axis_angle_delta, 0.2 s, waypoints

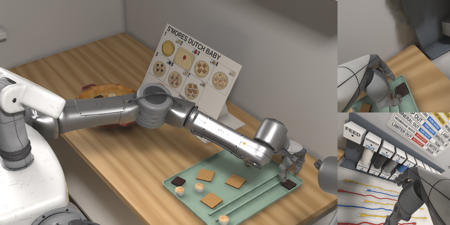R 714 -410 237, 0 0 -100, 97 -26 0, 104, tips 9 -10 133, 25 112 135, 7 113 135, -11 113 131. L 848 -19 52, 0 0 -100, -97 -23 0, 26, tips 14 -21 134, 16 -81 135, 7 -47 80, -11 -43 71. Base. Camera -81 -942 1163, 39 72 -57, 87 -48 -1

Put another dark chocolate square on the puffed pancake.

right position: 0.0 0.0 0.0
left position: -0.1 0.0 -1.2; rotation: 0.06 0.06 1.00 1.0; gripper: 2.6; thumb: 0.0 0.0 0.0; index: 0.0 0.0 -0.1; middle: 0.0 0.0 0.0; ring: 0.0 0.0 0.0
base: 0.0 0.0 0.0
